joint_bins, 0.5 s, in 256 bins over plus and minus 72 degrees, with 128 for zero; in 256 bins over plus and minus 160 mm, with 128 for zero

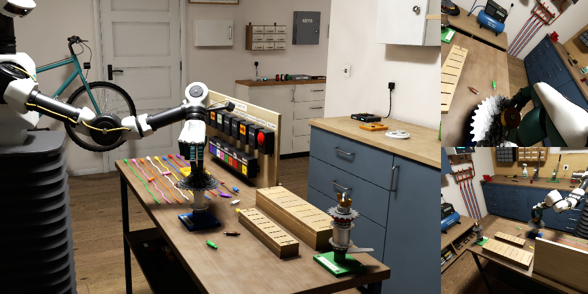R joints 60 8 49 -35 -113 89, 575 -414 177, 0 0 -100, -33 -95 0, 34, tips 16 22 124, 24 71 125, 6 71 125, -10 43 56, -22 42 51. Torso joints 378. Base. Camera 329 -1698 581, 23 94 -25, 97 -24 1

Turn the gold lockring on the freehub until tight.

117 129 150 131 136 98 126 128 115 130 129 137 129 128 136 129 128 126 133 128 127 130 128 128 128 128
